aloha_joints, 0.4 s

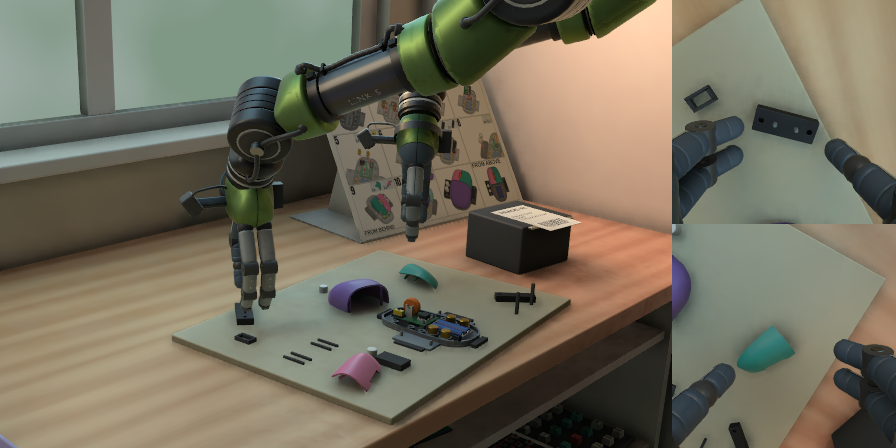R joints -18 26 45 39 -83 68, 531 -1 92, 0 0 -100, 52 -86 0, 71, tips 0 -44 146, 12 43 146, -12 43 147. L joints 11 21 45 41 -43 111, 600 269 49, 0 0 -100, 83 -55 0, 58, tips 0 38 146, 12 -37 147, -12 -37 147. Torso joints 802. Base. Camera -137 1069 457, 58 -77 -29, -79 -61 3
[0.184, 0.365, 0.790, 0.712, -0.747, 1.937, 0.46, 0.000, 0.038, 0.146, 0.012, -0.037, 0.147, -0.012, -0.037, 0.147, -0.317, 0.454, 0.785, 0.680, -1.452, 1.183, 0.56, 0.000, -0.044, 0.146, 0.012, 0.043, 0.146, -0.012, 0.043, 0.147, 0.802, 0.000, 0.000, 0.000]

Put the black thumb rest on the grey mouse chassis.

[0.181, 0.422, 0.632, 0.790, -0.672, 1.835, 0.46, 0.000, 0.038, 0.146, 0.012, -0.037, 0.147, -0.012, -0.037, 0.147, -0.316, 0.454, 0.784, 0.680, -1.452, 1.183, 0.56, 0.000, -0.044, 0.145, 0.012, 0.044, 0.146, -0.012, 0.044, 0.147, 0.802, 0.000, 0.000, 0.000]
